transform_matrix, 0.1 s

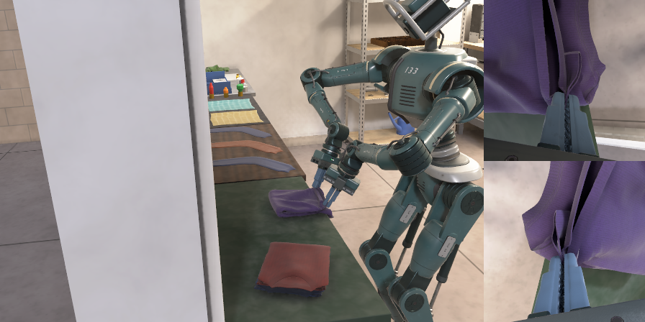R 392 -77 839, 43 15 -89, 77 45 45, 3. L 401 81 840, 44 -17 -88, -76 45 -46, 3. Base. Camera 871 1556 1555, -12 -93 -34, -99 15 -5
right matrix: -0.466 0.771 0.434 0.392 0.882 0.447 0.151 -0.077 -0.077 0.453 -0.888 0.839; gripper: 0.003
left matrix: -0.478 -0.762 0.437 0.401 -0.876 0.453 -0.167 0.081 -0.071 -0.463 -0.884 0.840; gripper: 0.003
base: 0.000 0.000 0.000

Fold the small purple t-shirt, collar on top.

right matrix: -0.466 0.769 0.437 0.391 0.881 0.449 0.149 -0.077 -0.081 0.455 -0.887 0.840; gripper: 0.000
left matrix: -0.478 -0.760 0.441 0.400 -0.875 0.453 -0.169 0.081 -0.071 -0.467 -0.882 0.840; gripper: 0.000
